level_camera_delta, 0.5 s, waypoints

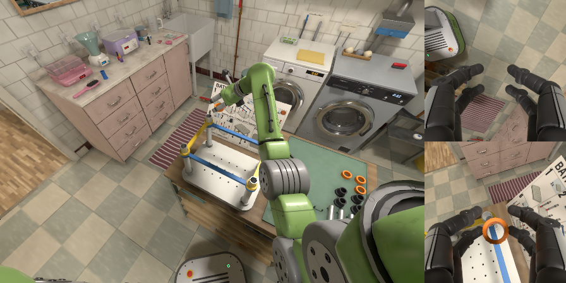R 24 488 588, -50 75 43, 70 7 71, 37, tips 18 -27 146, 18 27 147, -18 27 146, -18 -27 147. L -597 656 -43, 0 100 0, -100 0 9, 34, tips 18 25 146, 18 -25 146, -18 -25 147, -18 25 147. Base. Head -9 52. Camera 817, 0 79 61, 100 0 0

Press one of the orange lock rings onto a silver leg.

R453536508509469502501t500500500i500500500m500496499r500502499 L500500500500500500501t500500500i500500500m500500500r500500500 B500500500
